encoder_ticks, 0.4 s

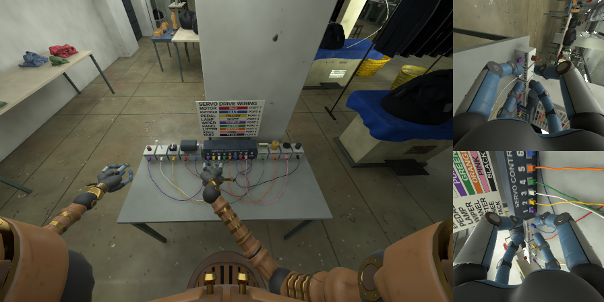R joints 31 -3 -72 105 -39 -57 -87, 644 87 172, 85 6 -53, -40 74 -54, 39, tips 0 -29 179, 29 0 179, 0 29 179, -29 0 179. L joints 107 61 -119 95 43 -4 -117, 635 627 170, 90 -3 -44, 31 76 58, 39, tips 0 29 179, 29 0 178, 0 -29 179, -29 0 179. Torso joints 533. Base. Head 0 50. Camera 111 5 973, 64 0 -77, 0 -100 0
2402,2013,1228,3241,1600,1399,1057,39,0,-29,179,29,0,179,0,29,179,-29,0,179,3264,2739,697,3129,2533,2002,718,39,0,29,179,29,0,178,0,-29,179,-29,0,179,533,0,0,2048,2048,2616

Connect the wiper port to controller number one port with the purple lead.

done
